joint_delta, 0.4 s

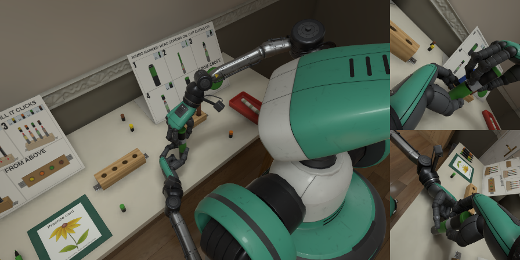R joints 116 31 -115 102 -58 39 147, 453 27 922, 0 -1 -100, 5 100 -1, 24, tips 15 26 124, 24 64 124, 5 65 124, -10 43 56, -22 42 51. L joints -10 13 -12 114 90 -22 9, 456 31 868, 26 -97 0, -97 -26 0, 22, tips 16 -27 124, 24 -64 125, 6 -64 125, -11 -43 56, -22 -42 51. Torso joints 228. Base. Camera -38 385 1663, 50 -42 -75, -66 -75 -1

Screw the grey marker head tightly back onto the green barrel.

R380412625296607806060511t501495500i500507500m500507500r500500502l501499501 L499499500499501500498485t503461482i497520492m499520490r500500500l501500500
